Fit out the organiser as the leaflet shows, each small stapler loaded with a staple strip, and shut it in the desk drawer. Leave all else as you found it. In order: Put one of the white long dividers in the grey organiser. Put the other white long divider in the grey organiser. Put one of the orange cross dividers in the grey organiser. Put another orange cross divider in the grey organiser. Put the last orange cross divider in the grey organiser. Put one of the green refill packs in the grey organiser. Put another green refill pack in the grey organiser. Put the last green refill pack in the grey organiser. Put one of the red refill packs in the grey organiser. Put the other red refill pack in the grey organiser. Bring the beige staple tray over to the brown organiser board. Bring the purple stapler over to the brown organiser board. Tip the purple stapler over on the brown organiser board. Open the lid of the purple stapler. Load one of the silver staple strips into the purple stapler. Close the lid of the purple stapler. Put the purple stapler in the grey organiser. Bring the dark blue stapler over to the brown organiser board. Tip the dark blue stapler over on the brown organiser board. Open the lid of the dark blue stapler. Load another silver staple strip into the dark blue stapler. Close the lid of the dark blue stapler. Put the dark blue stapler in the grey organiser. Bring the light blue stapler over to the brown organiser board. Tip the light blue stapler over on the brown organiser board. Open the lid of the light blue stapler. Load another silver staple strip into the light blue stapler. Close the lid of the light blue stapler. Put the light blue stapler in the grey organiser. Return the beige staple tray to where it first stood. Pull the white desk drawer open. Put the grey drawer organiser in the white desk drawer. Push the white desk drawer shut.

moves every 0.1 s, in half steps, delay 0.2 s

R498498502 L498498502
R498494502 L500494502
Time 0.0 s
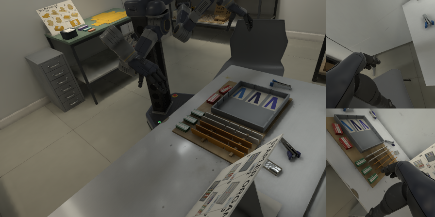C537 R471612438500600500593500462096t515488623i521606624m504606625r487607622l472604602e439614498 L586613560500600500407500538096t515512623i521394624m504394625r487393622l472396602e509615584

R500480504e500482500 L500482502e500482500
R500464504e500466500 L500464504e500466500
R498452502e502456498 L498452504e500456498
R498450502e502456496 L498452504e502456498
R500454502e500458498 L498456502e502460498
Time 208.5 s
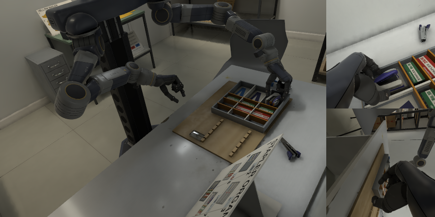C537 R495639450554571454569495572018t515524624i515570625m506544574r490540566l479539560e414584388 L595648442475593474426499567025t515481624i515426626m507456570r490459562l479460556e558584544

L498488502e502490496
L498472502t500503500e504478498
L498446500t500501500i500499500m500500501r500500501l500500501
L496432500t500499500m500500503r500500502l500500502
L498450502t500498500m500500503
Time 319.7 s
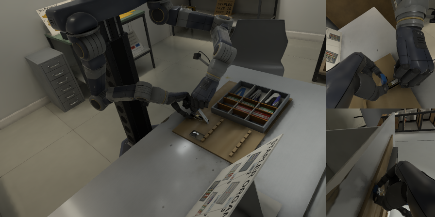C537 R505654438556571457564495576008t514529625i516560625m507544569r490541561l479540556e398642472 L512642432486598514569500573007t515468624i515438626m507455563r490458556l478458551e554592517

L490522510e498510508
L492518508
L494514506
L496512504
L498508502
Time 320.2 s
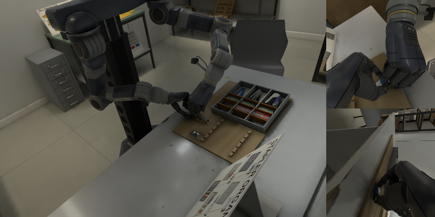C537 R505654438556571457564495576008t514530624i516561626m507544569r490541561l479540556e398641472 L509648434485598514568500573007t516468624i515437626m507455563r490458556l478458551e553595519

L498506502
hold
L498502502
hold
hold
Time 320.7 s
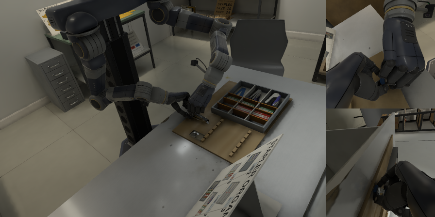C537 R505654438556571457564495576008t514530624i516561626m507544569r490541561l479540556e398641472 L509649434485598514568500573007t516468624i515437626m507455563r490458556l478458551e553596519

hold
Lt500496499i501505499
Lt501500500i500501500
Lt500502500i500499500
Lt500503500i500497500
Lt500504500i500496500
Lt500505500i500496500m500500502r500501502l500501501
Lm500501506r500501504l501503503
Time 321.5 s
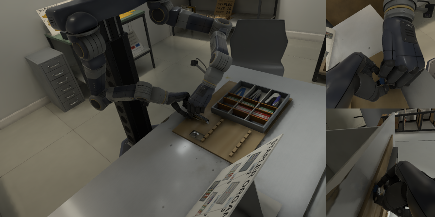C537 R505654438556571457564495576008t514530624i516561626m507544569r490541561l479540556e398641472 L509649434485598514569500573011t516470624i515435626m507455563r490458556l478458551e553596519

Lm500502508l501502505
Lt499501500m500502505r500501506
Li500501499m500501504l500500502
Lr500501504l500500502
Lr500500502
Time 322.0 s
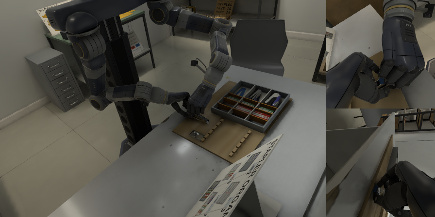C537 R505654438556571457564495576008t514530624i516561626m507544569r490541561l479540556e398641472 L509649434485598514569500573016t515475624i515431626m507457571r490460563l479461556e553596519

L500496502m499499502r500500502l501500502
L500492500
L500492500t500495500i500504500l500500502
hold
Lt500495500i500504500l500500501
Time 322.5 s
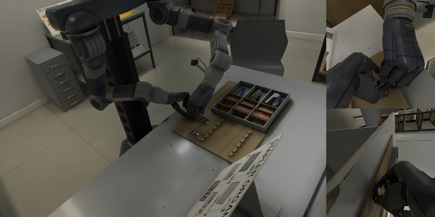C537 R505654438556571457564495576008t514530624i516561626m507544569r490541561l479540556e398641472 L509648434485598514569500573016t515475624i515432625m506457574r490460566l479461558e553595519

Lt500495500i500504500
Lt500496500i500504500
Lt500495500i500499500
Lt500497499i500504499r500500499
Lt501493497i501509497m500500497r500500497l501500498
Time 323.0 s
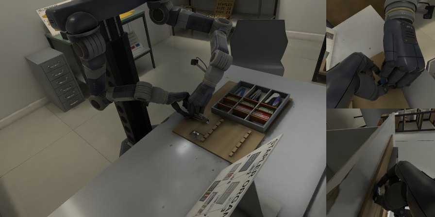C537 R505654438556571457564495576008t514530624i516561626m507544569r490541561l479540556e398641472 L509648434485598514569500573007t515468625i515435626m506457574r490460566l478461560e553595519

Li501510497
Lt500492498i501510498m500500497r500500497l501500497
Li501509498m500500497r500500497
Lm500500497r500500497l501500497
Lm500500497r500500497
Rt501503499i500497499
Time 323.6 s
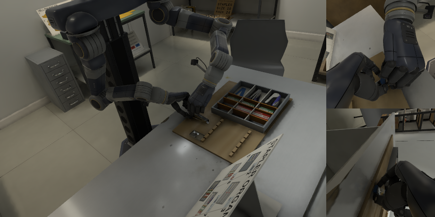C537 R505654438556571457564495576008t514530624i516561626m507544569r490541561l479540556e398641472 L509648434485598514569500573006t515467624i515437625m506456570r490460562l479461556e553595519

Rt501500500i500499500 Lm500500497r500499497l500500498
Rt500498500i500501500
Rt500497500i500503500 Lm500500497r500499498l500499498
Rt500496500i500504500
Rt501494500i500506500m500500501r500500501l500500501 Lm500499498r500499499l500499499
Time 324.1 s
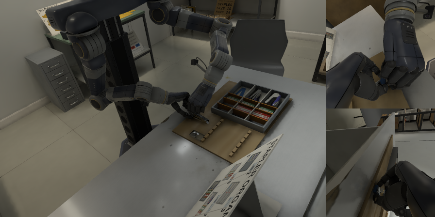C537 R505654438556571457564495576010t514528624i516563626m507544569r490541561l479540556e398641472 L509648434485598514569500573006t515468624i515437625m506456565r490459558l479460552e553595519

Rm500499503r500500502l500500502
Ri499503500m500499504
Rt502497500r500500502l500500502 Lr499499499l500499499
Rm500500502r500500502
hold
Rt502498501m499501501r500500502l501500501
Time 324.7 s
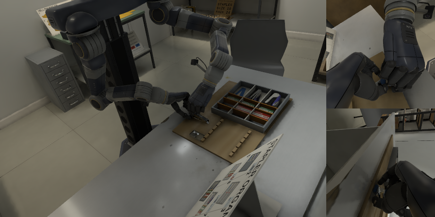C537 R505654438556571457564495576018t514523624i515569626m507543573r490541565l478540559e398641472 L509648434485598514569500573007t515468624i515437625m506455563r490458556l478459551e553595519

R484490512r500499501
R460470530t503499501m500500501
R450454539t500503500 L496496500t500496499i500504499
R460454530 L494496498t500499500i500499500
R472456522 L492494494t500501500i500498500
R478456518 L492494492t500503500i500498500
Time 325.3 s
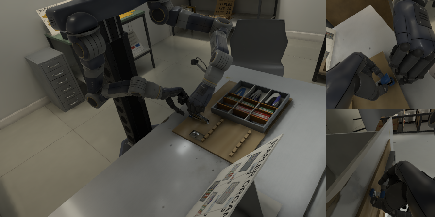C537 R497647443556570457565495576018t516523625i515569626m506543574r490540566l479539559e391639477 L509648434485598514569500573007t515468625i515437626m506455563r490458556l478459551e553595519

R484468512 L490492490t500504500i500497500
R492486506 L486492488t500509500i500493500m500500502r500501502l500501501
L484492486t500508500m500500504r501503503l501503503
L484494484m500500506r500501506l501502505
L486494484m500500506r500500504e498490482
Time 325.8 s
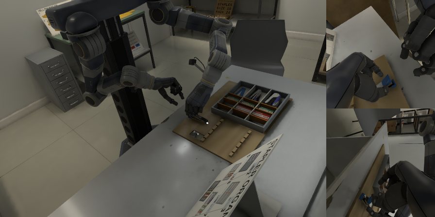C537 R493639447556571457564495576017t515524625i515569626m506543574r490540566l479539559e390638477 L506646431485598514569500573018t515475625i515430626m506455564r490459557l478459552e552594515

L484496486m500500505r500501503l500500502
R498498502 L486496488m500501504r500500502l500500502
L490492492m500501503r500500502
L500492498496496498500r500500502
L510498502492488492500m500500501r500500502l501500502
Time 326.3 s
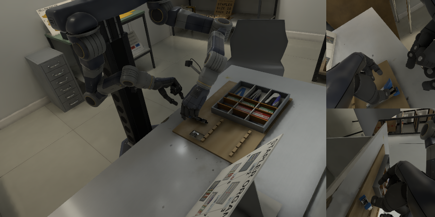C537 R493639447556571457564495576017t515524625i515569626m506543574r490540566l479539559e391638477 L502645427485598514569500573022t515479625i515427626m506456573r490460563l478461557e551593510

L516502504490482486500r500500502
L518502502490482486500
L518502502490482486500l500500501
L516502502490482486500
L510500502490488488500e508486514
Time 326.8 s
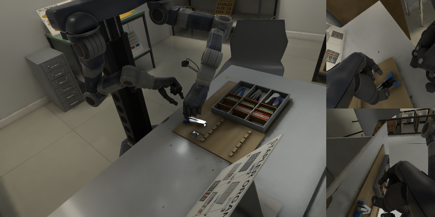C537 R493639447556571457564495576017t515524625i515569626m506543574r490540566l479539559e391638477 L506645427493600505558499581022t515479625i515427626m506457574r490460566l479461559e554591516

L504500502494494494500e504490506
hold
hold
hold
L496502496500494500500
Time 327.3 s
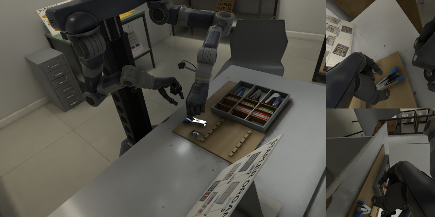C537 R493639447556571457564495576017t515524625i515569626m506543574r490540566l479539559e390638477 L509645427500600500552500586022t515479625i515427626m506457574r490460566l479461560e555589519

L494508492500490500500
L494514496
L498522500502498500500
L500524502
L500522502
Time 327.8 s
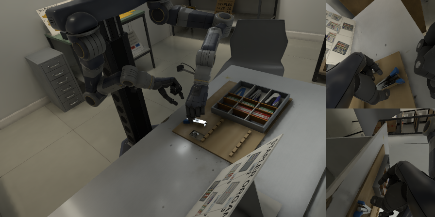C537 R493639447556571457564495576017t515524625i515569626m506543574r490540566l479539559e390638477 L508649425499600501548500588022t515479625i515427626m506457574r490460566l479461560e554590517

L498512502
hold
hold
Lt501495500i500505500
Lt501494500i500506500
L500500500t500494500i500506500
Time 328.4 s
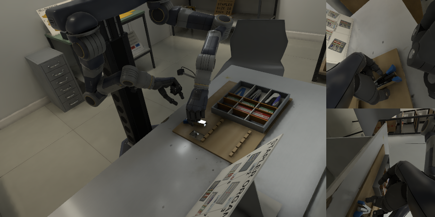C537 R493639447556571457564495576017t515524625i515569626m506543574r490540566l479539559e390638477 L508652426500600501548500588022t515479625i515428626m506457574r490460566l479461560e554592517

Lt500495500i500506500
Lt500495500i500506500
L498498502t500495500i500507500
Lt500498499i500504499
Lt500496498i501505498m500500498r500499498l500499499
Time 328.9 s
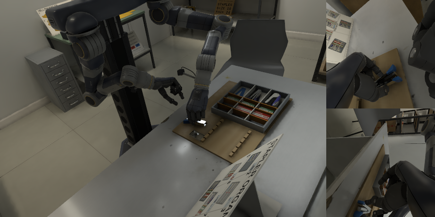C537 R493639447556571457564495576017t515524625i515569626m506543574r490540566l479539559e390638477 L508652425500600501548500588010t515471625i515436626m506457574r490460566l479461560e554592517

Lm500500497l500500498
Lm500500497r500500497l500500497
Lt500496499m500500498r500500497l500500498
hold
hold
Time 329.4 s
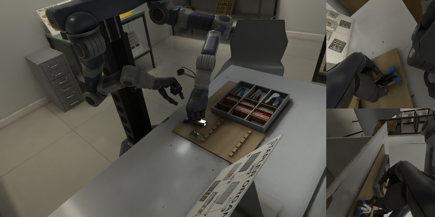C537 R493639447556571457564495576017t515524625i515569626m506543574r490540566l479539559e390638477 L508652426500600501548500588009t515471624i515437625m506456571r490460563l479461557e554592517

L498480500
L502458502e508476500
L512444512500492500500e514464512
L528442522500484500500e518464532
L546458535498468502500
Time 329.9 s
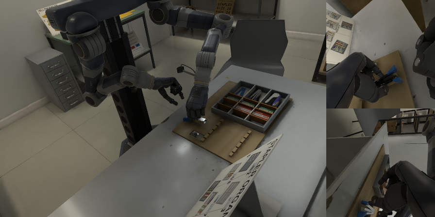C537 R493639447556571457564495576017t515524625i515569626m506543574r490540566l479539559e390638477 L509646426500600501547500588009t515471624i516437625m506456570r490459562l478461557e556587519

L565482547500452502500
L575496555500446504500
L579500557500444504500e503502582
L579500557500444502500e499500578
L579500557500446502500e493504572
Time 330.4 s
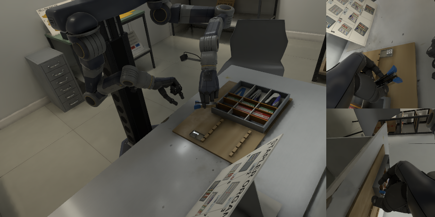C537 R493639447556571457564495576017t515524625i515569626m506543574r490540566l479539559e391638477 L525639438497600499509501600009t515471624i516437625m506456570r490459562l478461557e559585539

L577500557500446504500e489508568
L579498557500444504500
L579498557502444502500
L577500557502444502500
L577500557500446502500t501496499m500500499l501499499e485506542
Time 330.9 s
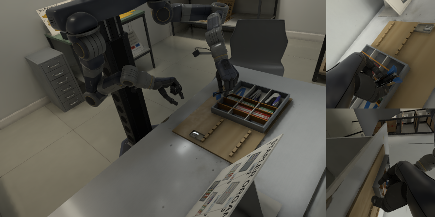C537 R493639447556571457564495576017t515524625i515569626m506543574r490540566l479539559e391638477 L548639454495600496456501590009t515471624i516437625m506456570r490459562l478461557e555588558

L573500553500448502500e486504534
L552512537500464502500e488512518
L526522520500482500500e492514508
L508516508502492500500
hold
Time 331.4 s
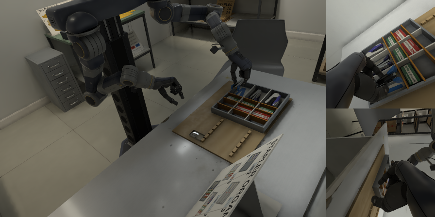C537 R493639447556571457564495576017t515524625i515569626m506543574r490540566l479539559e391639477 L566641467494600494423499563009t515471624i516437625m506456570r490459562l479460556e551591566

hold
hold
L498516498492502496500
L498530494488504494500
L496526496492502496500
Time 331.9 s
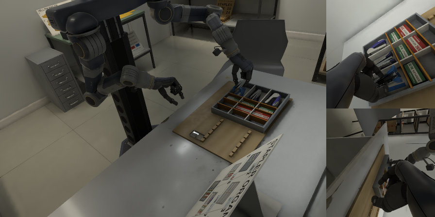C537 R493639447556571457564495576017t515524625i515569626m506543574r490540566l479539559e391639477 L567643467495600494421500562009t515471624i516437625m506456570r490459562l479460556e550593567

L496516500
L498512500
L498510500t501497500i500503500
L498506500t500499500i500501500
Lt500501500i500499500
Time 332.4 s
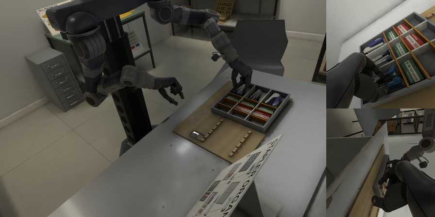C537 R493639447556571457564495576017t515524625i515569626m506543574r490540566l479539559e391639477 L567649466497599489422504563010t515471624i516437625m506456570r490459562l479460556e548597568

Lt500502500i500498500
hold
hold
Li500498500m500500502r500500502l500500501
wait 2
Ll500501501
